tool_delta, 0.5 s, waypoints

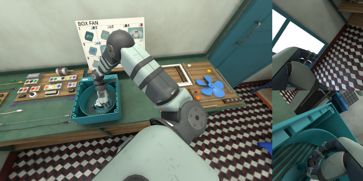R -188 575 267, -1 100 0, 17 0 -99, 22, tips 13 22 104, 20 57 105, 6 56 106, -8 34 56. L -492 470 -403, 0 100 0, 100 0 6, 81, tips 13 10 103, 18 -89 104, 3 -89 105, -11 -90 102. Base. Head -43 57. Camera 639, 0 84 54, 100 0 0

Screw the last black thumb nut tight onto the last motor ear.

R500500500500500561482t501508499i500498500m499495499r500500497 L500500500500500500500 B500500500
